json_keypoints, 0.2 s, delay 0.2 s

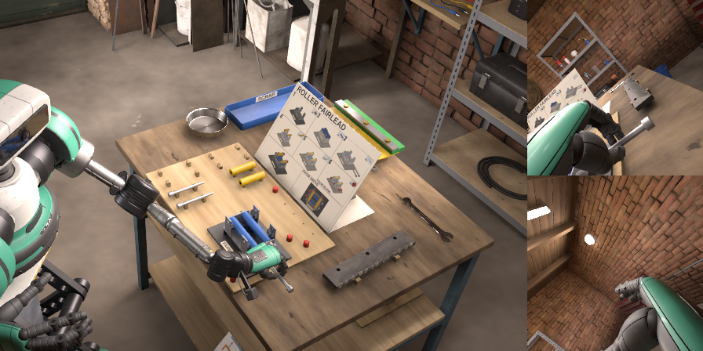R 317 -368 574, 64 76 12, 75 -65 11, 96, tips 15 -12 123, 21 106 124, 4 106 125, -13 107 122, -28 104 102. L 655 167 80, 31 32 -90, -69 -57 -44, 5, tips 15 -37 124, 23 -57 126, 6 -57 125, -10 -43 56, -22 -42 51. Base. Camera 645 -966 1417, -4 75 -66, 99 12 8
{"right": {"points": [240.5, -458.9, 559.7, 273.7, -330.1, 567.7, 360.8, -405.6, 580.9], "thumb": [14.9, -12.0, 123.1], "index": [21.1, 105.6, 124.2], "middle": [3.9, 106.3, 125.3], "ring": [-12.5, 106.7, 121.6], "little": [-28.2, 104.4, 102.2]}, "left": {"points": [618.0, 128.3, 187.6, 646.0, 159.8, 74.6, 663.2, 174.0, 85.5], "thumb": [14.6, -37.4, 124.2], "index": [23.0, -57.2, 125.5], "middle": [5.8, -57.1, 125.4], "ring": [-9.9, -42.8, 55.5], "little": [-22.0, -42.1, 50.8]}, "base": [0.0, 0.0, 0.000]}

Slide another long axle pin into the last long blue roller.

{"right": {"points": [240.1, -458.8, 559.8, 273.4, -330.0, 567.8, 360.5, -405.5, 581.0]}, "left": {"points": [604.0, 146.4, 182.9, 633.2, 180.4, 71.2, 647.1, 191.7, 80.0], "thumb": [15.9, -53.4, 118.2], "index": [21.7, -49.1, 122.6], "middle": [5.4, -49.9, 122.4], "ring": [-10.0, -43.0, 55.2], "little": [-21.6, -42.1, 50.9]}, "base": [-0.1, -0.1, 0.000]}
